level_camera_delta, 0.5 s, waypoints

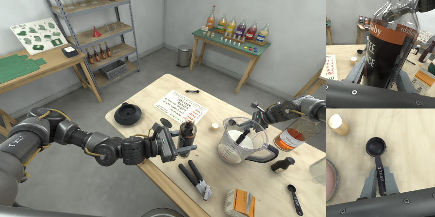R 447 664 447, -41 88 23, 53 2 85, 17. L 99 472 260, 95 17 28, 28 0 -96, 56. Base. Head 5 49. Camera 692, 0 75 66, 100 0 0

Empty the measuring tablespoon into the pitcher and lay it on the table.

R499509499501500500529 L500499499500500500492 B500500500
